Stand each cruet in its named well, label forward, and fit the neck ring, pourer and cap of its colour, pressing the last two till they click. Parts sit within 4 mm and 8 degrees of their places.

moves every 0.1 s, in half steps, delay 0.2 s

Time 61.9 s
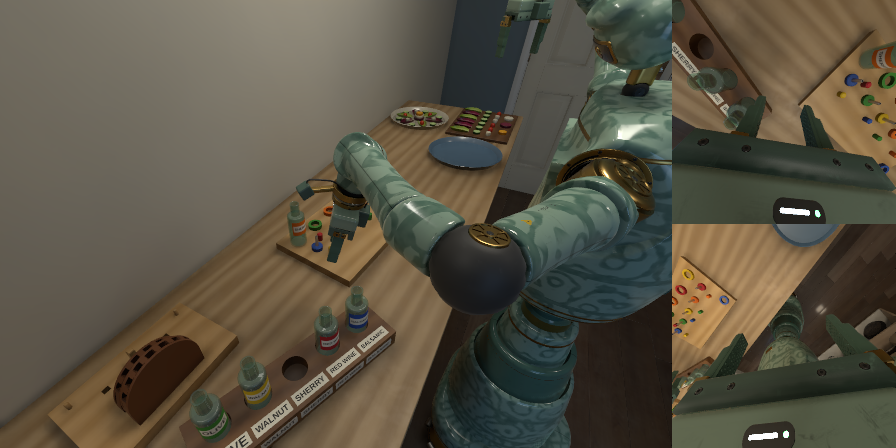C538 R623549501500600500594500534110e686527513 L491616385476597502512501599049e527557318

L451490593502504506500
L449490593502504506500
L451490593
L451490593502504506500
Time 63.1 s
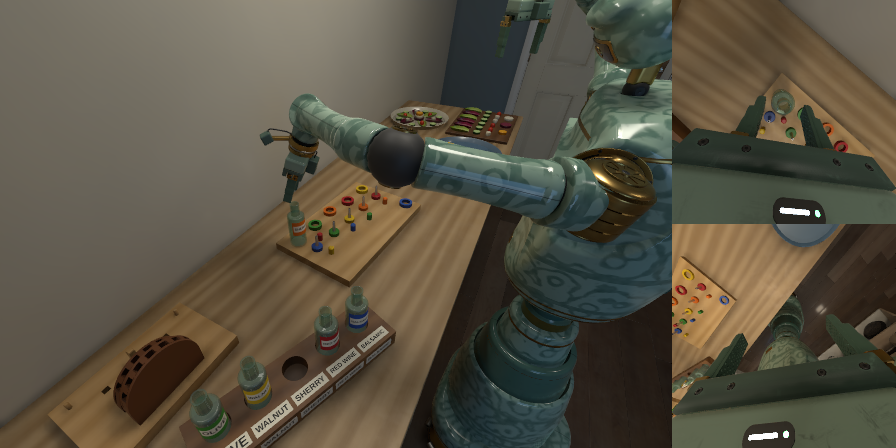C538 R623549501500600500594500534110e686527513 L466615433470595505516500599049e519557367

hold
hold
hold
L506514500
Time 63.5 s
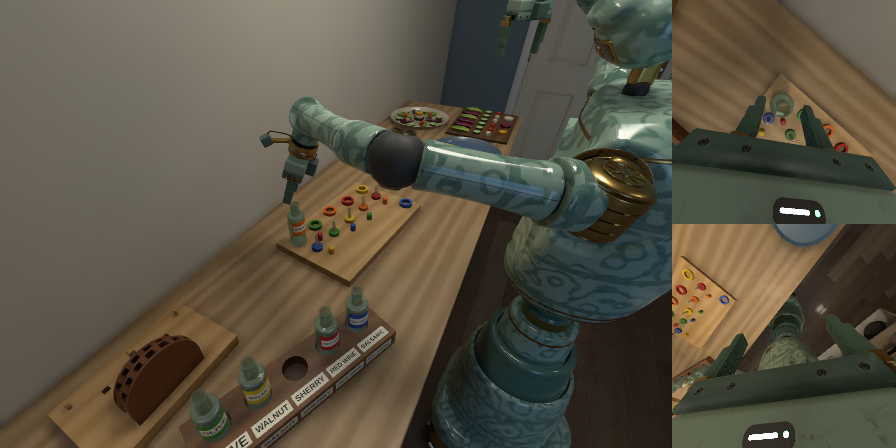C538 R623549501500600500594500534110e686527513 L466616433470595505517500599049e519558367

L511532503500500500497
L509550502
L504554501
L502544499
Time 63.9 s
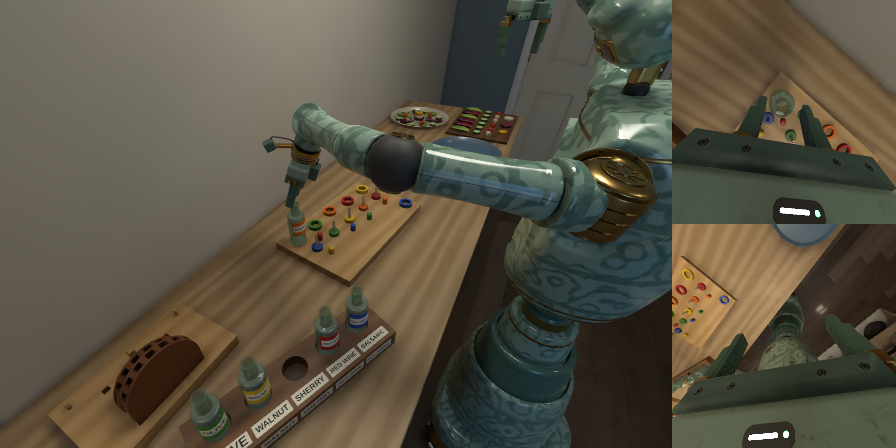C538 R623549501500600500594500534110e686527513 L467621433469595505516500599046e519560367

L502526499500500500497
L502512499
L500504500
hold
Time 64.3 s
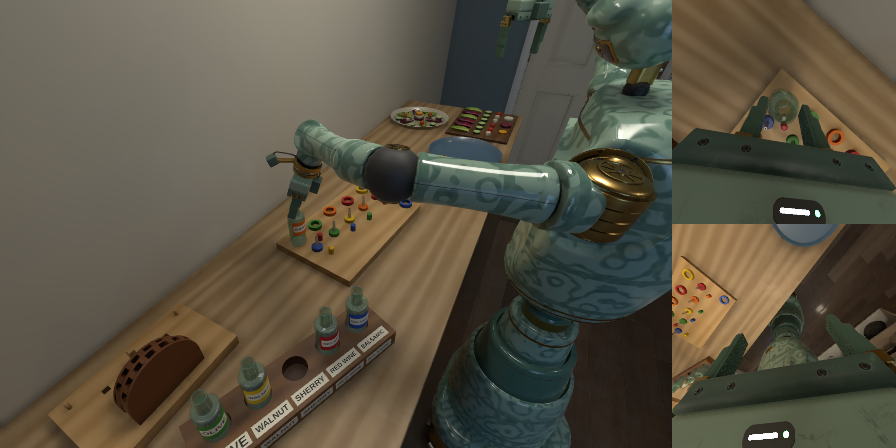C538 R623549501500600500594500534110e686527513 L468629433470595505516500599043e518564367

hold
L502498499500500500460
L502498499500500500460
L502498499500500500490
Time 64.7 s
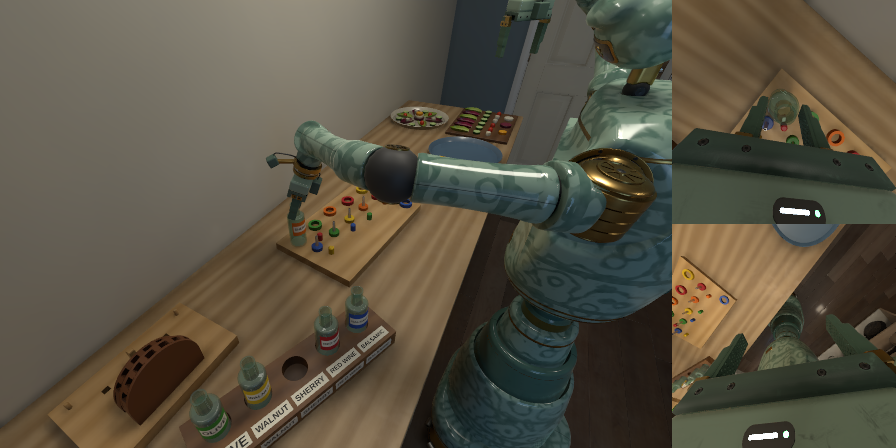C538 R623549501500600500594500534110e686527513 L467629433470595505516500599029e518565368

L500498500500500500490
L500498500500500500490
hold
hold
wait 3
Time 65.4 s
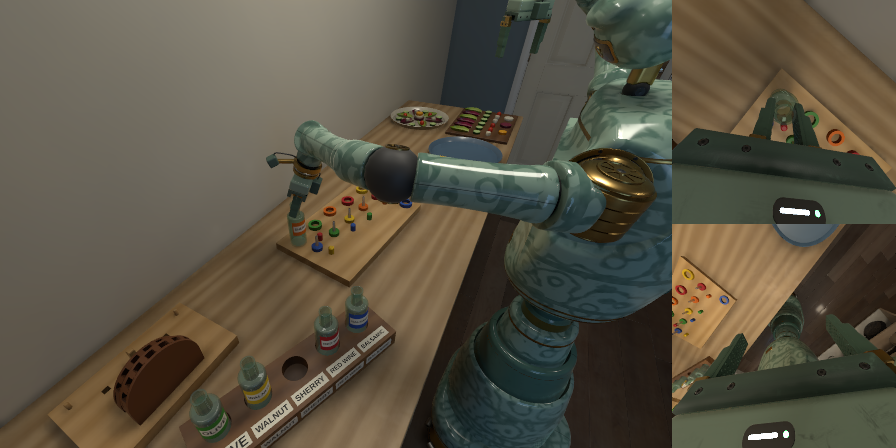C538 R623549501500600500594500534110e686527513 L467629434470595505516500599024e518565368

hold
L500478494
L497462480498502501500
L486458450496502501500
L475468418494502502500
L471476402494504502500
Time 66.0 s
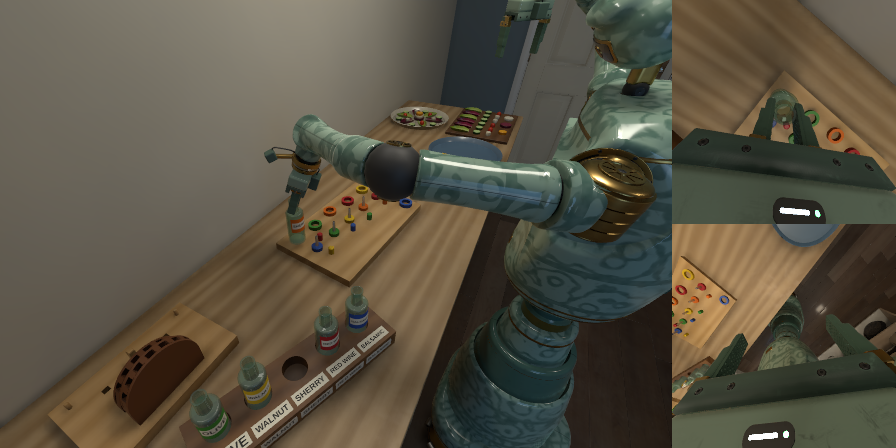C538 R623549501500600500594500534110e686527513 L467624431470595504517502598024e518563366

L469482396494504502500
L475486395494502500500
L481486395494502500500
L489488393494502502500
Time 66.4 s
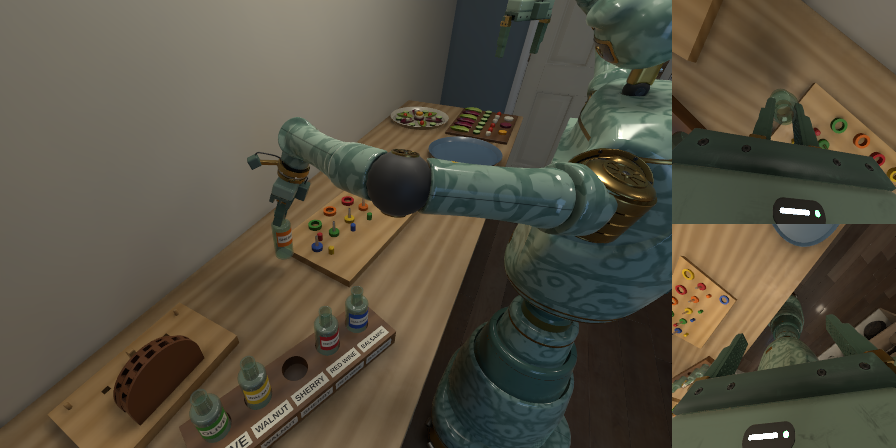C538 R623549501500600500594500534110e686527513 L460620410468595501520506598024e518559351

L497488393494502502500
L509488392494504500500
L519488395494504500500
L529490396494502502500
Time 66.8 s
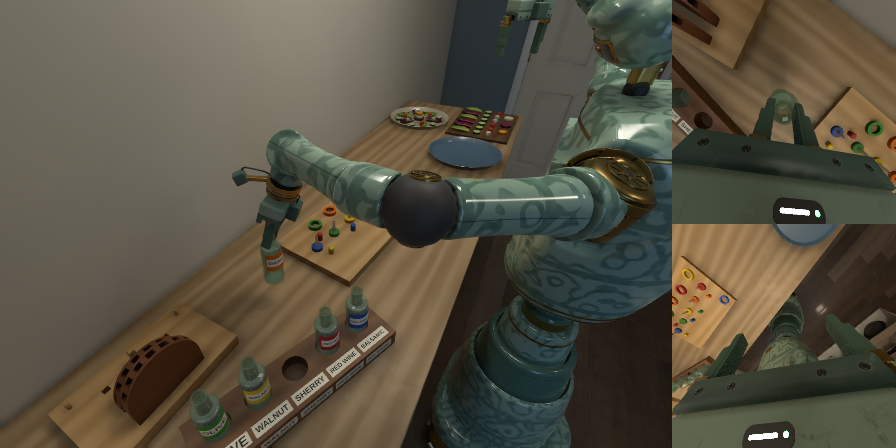C538 R623549501500600500594500534110e686527513 L458617387468595498521510597024e520558334

L536490397492502502500
L538490398492502500500
L541492399494502500500
L540496404494502500500
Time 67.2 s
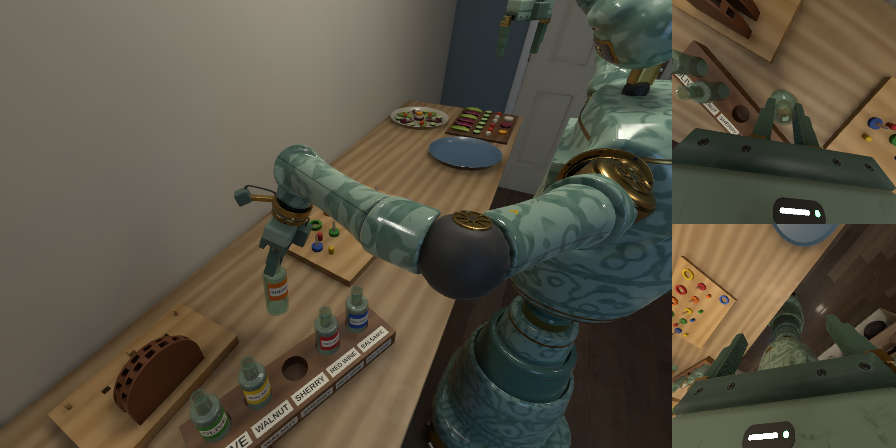C538 R623549501500600500594500534110e686527513 L464615365466594494524515596024e528560314

L537502409494502500500
L530512427
L521520448496500501500
L510520475
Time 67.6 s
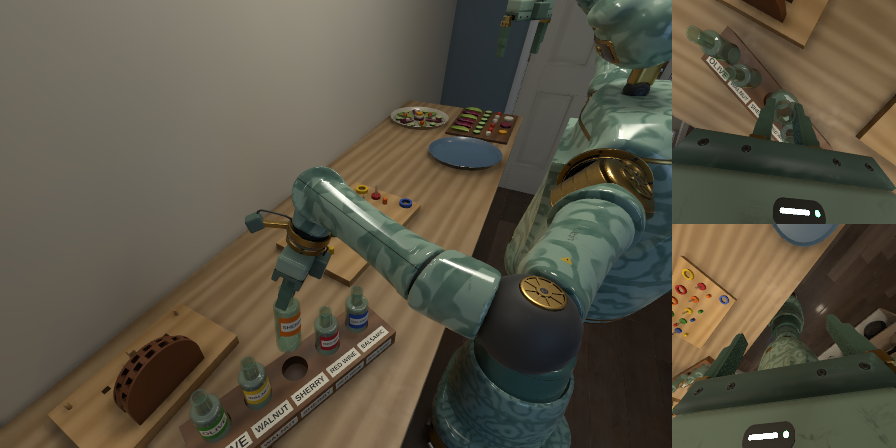C538 R623549500500600500594500534110e686527513 L472615345466594491525518595024e539567298

L504518493
L499516498
L500514500
L502508499
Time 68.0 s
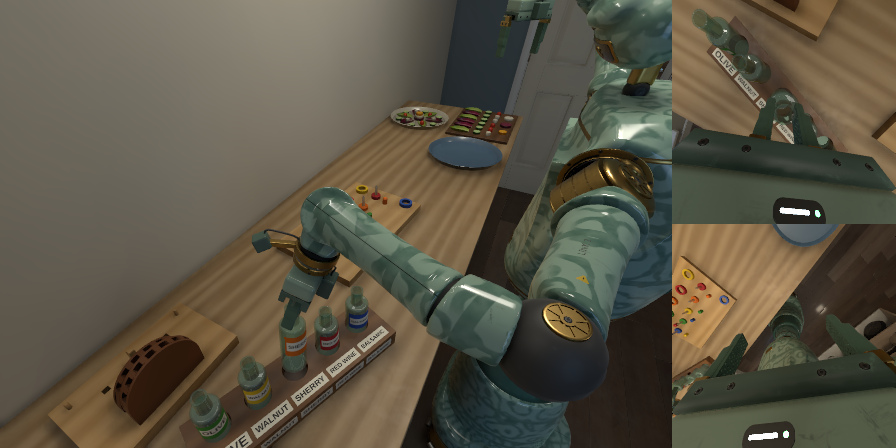C538 R623549501500600500594500534110e686527513 L474620340466593490525519595024e544571294

hold
hold
L500498500
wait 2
L500504500500502500500
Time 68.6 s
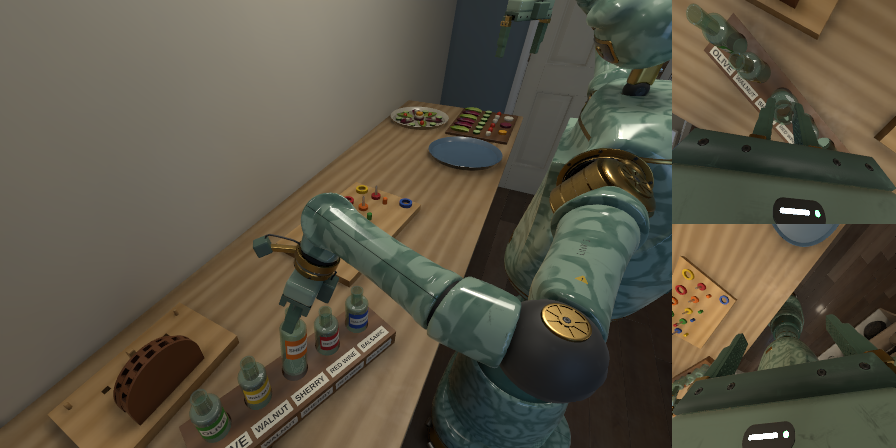C538 R623549501500600500594500534110e686527513 L474622340466593490525519595024e544572294

L498508501498502501500
L498508501498502501500
L500506500
L502506499
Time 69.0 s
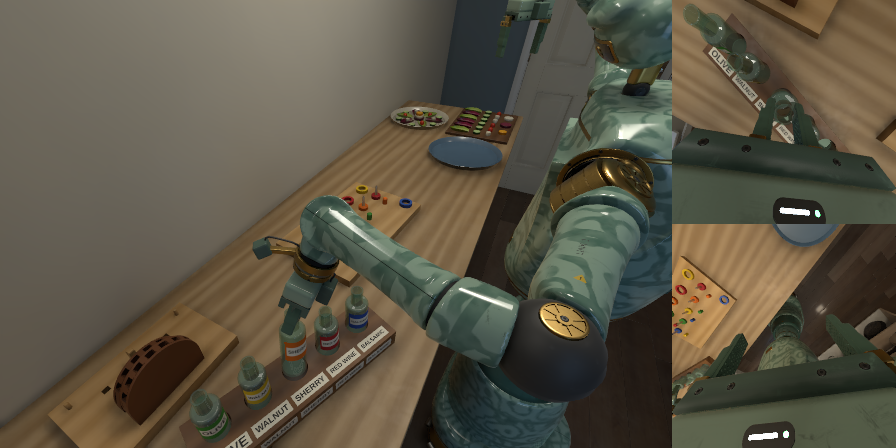C538 R623549501500600500594500534110e686527513 L474623340466593490526520594024e544572294

L502506501
L504504505
L502502508502500499500
L499500496512500497500
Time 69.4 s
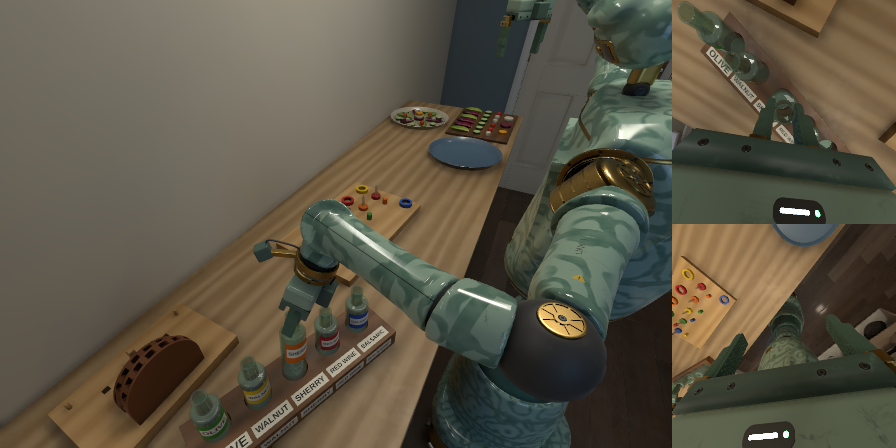C538 R623549501500600500594500534110e686527513 L474625340466593490526520594024e544572294

L494500479523500494500
L494502472528500494500
L495502474522500496500
L498500486512500497500
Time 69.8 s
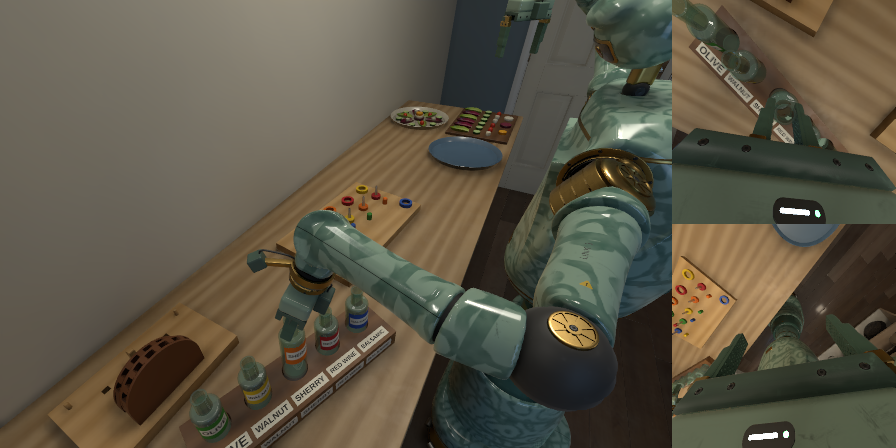C538 R623549501500600500594500534110e686527513 L473625338469595501527508596024e546573292

hold
hold
hold
L501510498
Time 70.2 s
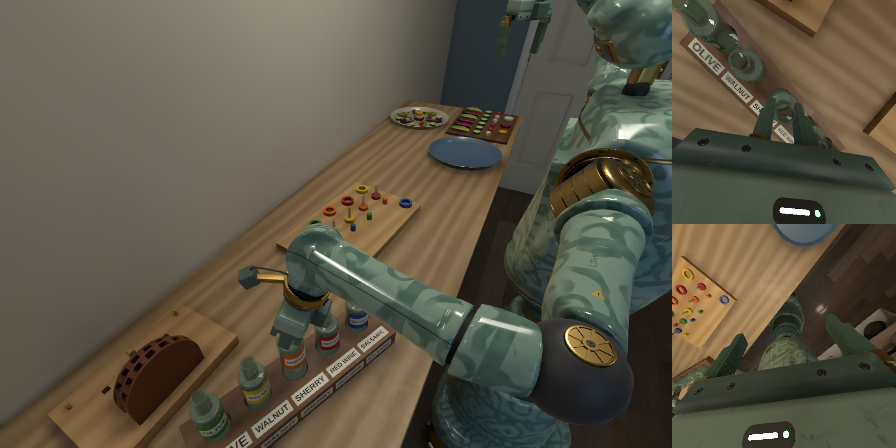C538 R623549501500600500594500534110e686527513 L473626336471595508527500596024e549575290

L501520498
L499524498
L500522500
L500514500
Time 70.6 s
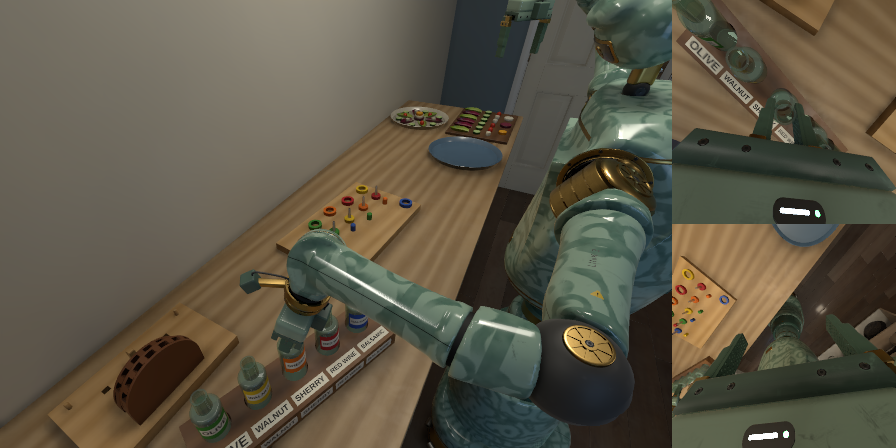C538 R623549501500600500594500534110e686527513 L473629335471595508527500596024e549575290

L502508499500500500516
hold
hold
L500500500
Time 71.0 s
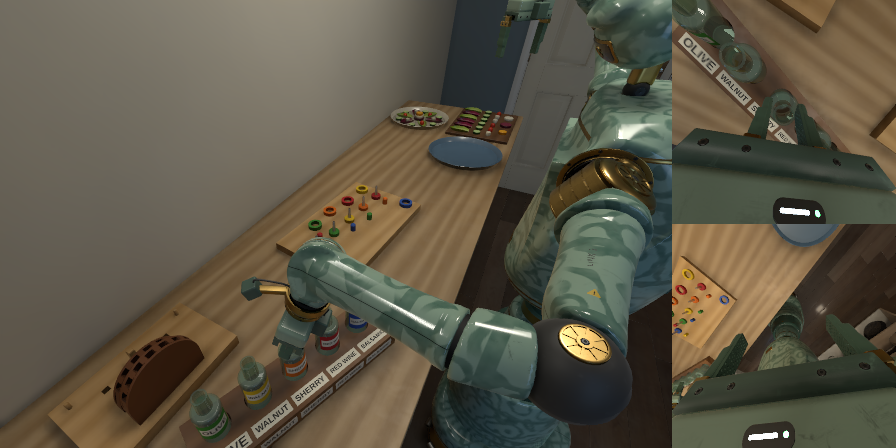C538 R623549501500600500594500534110e686527513 L473632335471595508527500596040e549575290

L500496500
L500478500
L504458501500500500510
L521442515499504496500
L542438530497508490500
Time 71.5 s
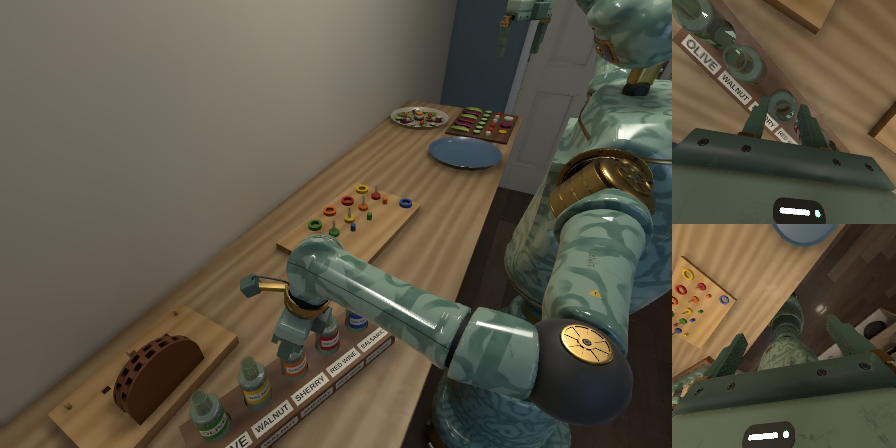C538 R623549501500600500594500534110e686527513 L473629335471595508527500596040e549575290

L563452549496510487500e494498508
L580472563496512485500e490498507
L585484568493512483500e486490510
L587490567493512483500e483486513
